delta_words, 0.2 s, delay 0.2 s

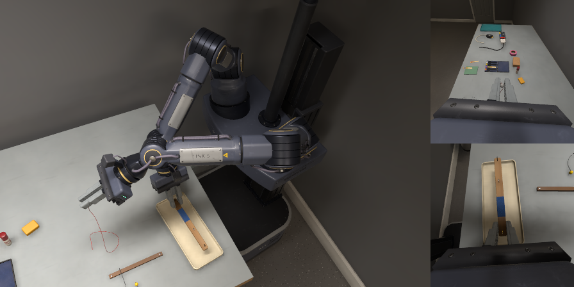R 2 1182 641, 27 87 -42, -83 -1 -56, 17. L -228 947 502, -76 55 -35, -40 4 92, 9. Camera 1240, 9 80 60, 99 -11 0

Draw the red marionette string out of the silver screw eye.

R right 1 down 3 tipaway 0 close 17 L down 4 tipaway 0 close 1
